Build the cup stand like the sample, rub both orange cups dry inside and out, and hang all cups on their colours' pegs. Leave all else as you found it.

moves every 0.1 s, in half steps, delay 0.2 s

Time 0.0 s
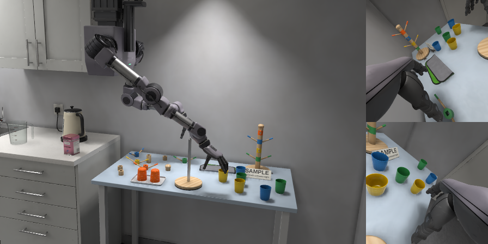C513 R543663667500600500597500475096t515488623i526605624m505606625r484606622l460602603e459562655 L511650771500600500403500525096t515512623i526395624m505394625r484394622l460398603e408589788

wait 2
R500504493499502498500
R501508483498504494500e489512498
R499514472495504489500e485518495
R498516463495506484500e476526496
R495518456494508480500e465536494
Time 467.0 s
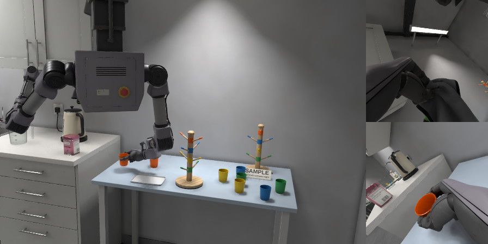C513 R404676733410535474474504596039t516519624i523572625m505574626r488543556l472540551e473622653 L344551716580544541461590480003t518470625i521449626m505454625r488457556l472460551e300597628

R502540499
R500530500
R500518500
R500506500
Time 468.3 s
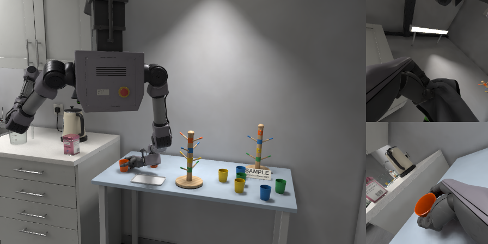C513 R404685733410534474474504597038t516519624i523572625m505574626r488543556l472540551e471622659 L344551716580544541461590480003t518470625i521449626m505454625r488457556l472460551e300597628

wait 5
Rt500525494m500486496
R502500499t500512498i500494499m500493498
Rt501500500i500500501m500499500
Rt500499500i500501500m500501500
hold
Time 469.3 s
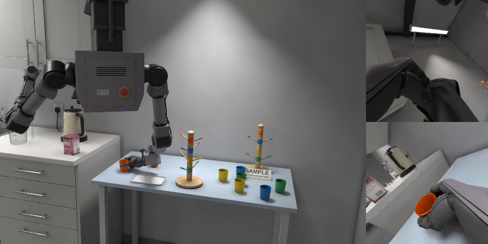C513 R405685733410534474474504597042t516517624i523573626m505575626r488543556l472540551e471622658 L344551716580544541461590480003t518470625i521449626m505454625r488457556l472460551e300597628

Rt500501500i500501500m500501500
Rt500499500i500501500m500501500
Rt500496500i501506500m500506500r500500501l500500501
Rt499491499i501509499m500509499r500497504l500499504
Rt499489500i501512500m500510499r500499506
Rt499489500i501512500m500510499r500499505l500499504
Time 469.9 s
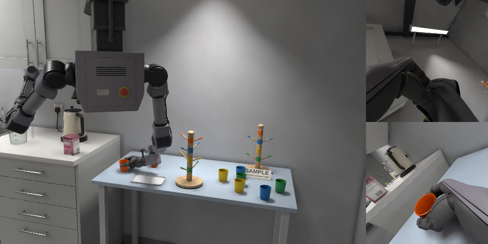C513 R405685733410534474474504597048t516515624i523577626m505579626r488543556l472540551e471622659 L344551716580544541461590480003t518470625i521449626m505454625r488457556l472460551e300597628

Rm500507500r500499506l500499504
Rl500499504
Ri500502500r500499504l500499503
Rl500499502
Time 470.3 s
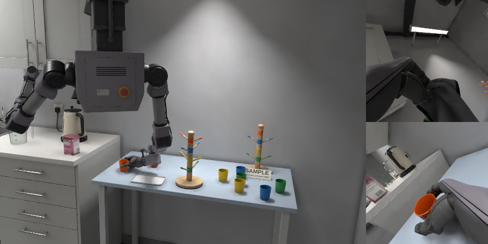C513 R405685733410534474474504597072t515503624i524590626m505590625r489541563l473539557e471622659 L344551716580544541461590480003t518470625i521449626m505454625r488457556l472460551e300597628

R507498503
R518494505
R529488508
R537480509
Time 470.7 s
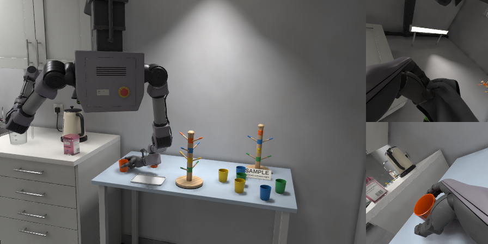C513 R405685733410534474474504597074t515502624i525591626m505591625r489540566l473538559e472622659 L344551716580544541461590480003t518470625i521449626m505454625r488457556l472460551e300597628

R539470513
R540460517504496499500
R536458519509490496500
R529456522515484490500
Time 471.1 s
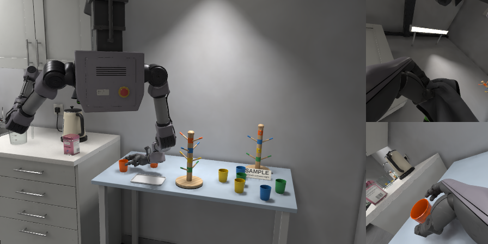C513 R413680736410534474474504596074t515502624i525591626m505591625r489540566l473538559e479621658 L344551716580544541461590480003t518470625i521449626m505454625r488457556l472460551e300597628

R519460526523476485500
R513466527530468480500
R509476525535462477500
R504484517536460474500
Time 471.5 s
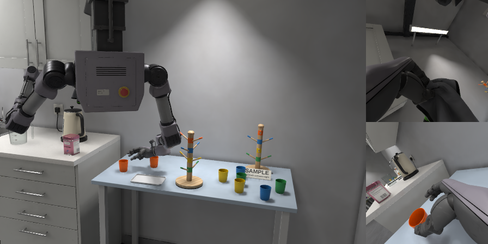C513 R419672740417546468461494592074t515502624i525591626m505591625r489540566l473538559e483619663 L344551716580544541461590480003t518470625i521449626m505454625r488457556l472460551e300597628

R498488508536460474500
R492492503536460474500
R491496497535460473500
R487500492536458472500
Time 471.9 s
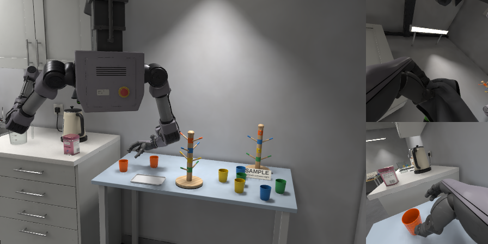C513 R420670743437568462435481573074t515502624i525591626m505591625r489540566l473538559e479617670 L344551716580544541461590480003t518470625i521449626m505454625r488457556l472460551e300597628

R482502488535458473500
R480504484534458471500
R476502482534460471500
R471500478534458471500
